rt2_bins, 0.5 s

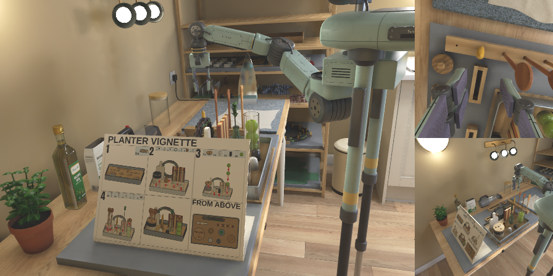R 820 -76 266, 0 -2 -100, -87 -50 1, 40. Base. Camera -116 1152 625, 56 -74 -37, -81 -58 -7

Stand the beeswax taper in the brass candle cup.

0 137 122 72 132 130 98 170 128 128 128
